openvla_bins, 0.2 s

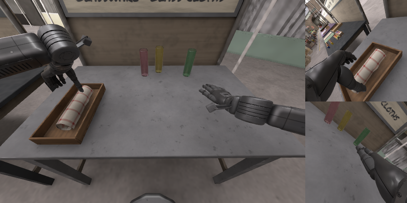R 268 18 539, 0 45 89, 0 -89 45, 29, tips 56 104 74, 26 143 97, 5 153 102, -17 145 98, -40 123 85. L -347 -68 475, -5 65 76, 93 32 -21, 87, tips 15 4 125, 21 -98 125, 4 -98 125, -13 -99 122, -28 -97 106. Base. Head 0 36. Camera 471, 0 -71 -71

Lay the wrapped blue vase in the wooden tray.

done
